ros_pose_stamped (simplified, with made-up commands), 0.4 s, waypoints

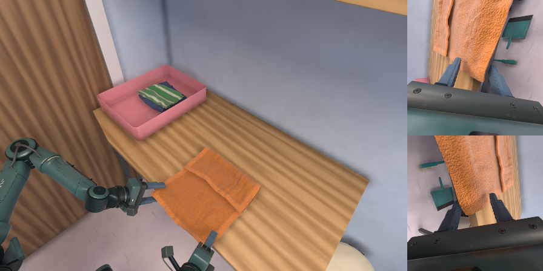R 511 -124 765, 82 26 -50, 52 0 85, 55. L 509 124 763, 82 -26 -51, -53 0 -85, 54. Base. Camera 331 -259 1475, 50 47 -72, 70 -71 2
right_pose: {position: {x: 0.5113, y: -0.1239, z: 0.7649}, orientation: {x: 0.566, y: 0.656, z: 0.425, w: 0.260}}
right_gripper: {position: 0.0548}
left_pose: {position: {x: 0.5086, y: 0.1238, z: 0.7630}, orientation: {x: -0.568, y: 0.659, z: -0.418, w: 0.260}}
left_gripper: {position: 0.0544}
base: {forward: 0.0000, left: 0.0000, turn_left: 0.000}

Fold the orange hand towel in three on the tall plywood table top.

right_pose: {position: {x: 0.5096, y: -0.1233, z: 0.7739}, orientation: {x: 0.568, y: 0.657, z: 0.425, w: 0.257}}
right_gripper: {position: 0.0448}
left_pose: {position: {x: 0.5063, y: 0.1241, z: 0.7726}, orientation: {x: -0.570, y: 0.659, z: -0.418, w: 0.256}}
left_gripper: {position: 0.0444}
base: {forward: 0.0004, left: 0.0000, turn_left: 0.000}
